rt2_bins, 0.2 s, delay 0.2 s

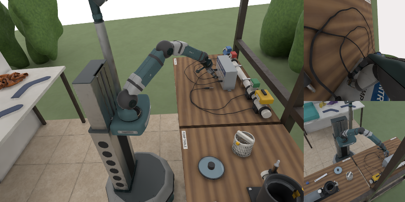R 595 493 56, 60 -17 -78, -4 97 -24, 4, tips 16 33 124, 16 58 125, 6 45 63. Base. Camera 368 -789 839, -17 77 -61, 99 13 -11

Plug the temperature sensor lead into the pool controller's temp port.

0 132 128 128 126 128 128 255 129 129 127 128 128 127 128 128 128 128 128 128
